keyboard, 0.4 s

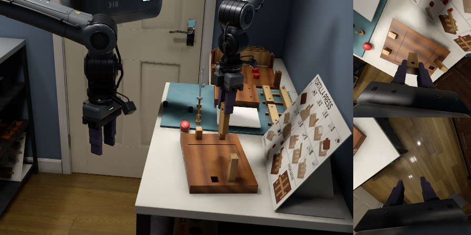R -154 561 949, 0 100 0, -45 0 -89, 44. L 181 563 1213, 0 100 1, 37 1 -93, 29. Base. Camera 759, 2 45 89, 100 -5 0

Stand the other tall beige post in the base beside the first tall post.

L> a18 f20 s91 e11 x29
